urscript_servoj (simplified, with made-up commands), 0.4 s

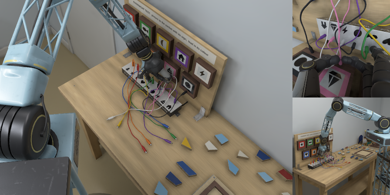R joints 13 66 -24 100 -30 13 -33, 582 -467 108, -11 -47 -88, 75 54 -38, 3, tips 0 -16 159, 30 94 177, 0 11 161, -30 94 176. Torso joints 822. Base. Camera -302 -284 1156, 60 -6 -80, -10 -99 0
servoj([0.2209, 1.1523, -0.4231, 1.7393, -0.5224, 0.2276, -0.5749])
rq_move(249)
set_thumb([0.000, -0.016, 0.159])
set_index([0.030, 0.094, 0.177])
set_middle([0.000, 0.011, 0.161])
set_ring([-0.030, 0.094, 0.176])
set_torso([0.822])
set_base([0.000, 0.000, 0.0000])

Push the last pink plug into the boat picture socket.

servoj([0.2512, 1.1344, -0.3976, 1.7489, -0.5362, 0.1983, -0.6017])
rq_move(255)
set_thumb([0.000, -0.002, 0.150])
set_middle([0.000, -0.010, 0.147])
set_ring([-0.030, 0.094, 0.177])
set_base([0.000, 0.000, -0.0004])
